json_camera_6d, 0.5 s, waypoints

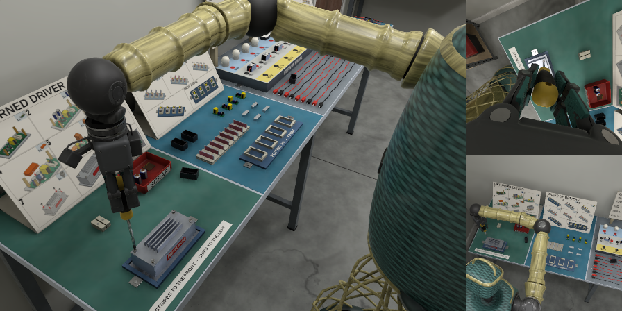R -214 75 702, -2 79 62, -40 -57 72, 31. Base. Camera 726, 3 -78 -62
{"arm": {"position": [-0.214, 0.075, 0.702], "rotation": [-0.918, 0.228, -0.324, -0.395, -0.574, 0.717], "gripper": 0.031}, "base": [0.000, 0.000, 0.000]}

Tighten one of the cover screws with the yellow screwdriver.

{"arm": {"position": [-0.215, 0.082, 0.706], "rotation": [-0.951, 0.172, -0.257, -0.308, -0.595, 0.742], "gripper": 0.025}, "base": [0.000, 0.000, 0.000]}
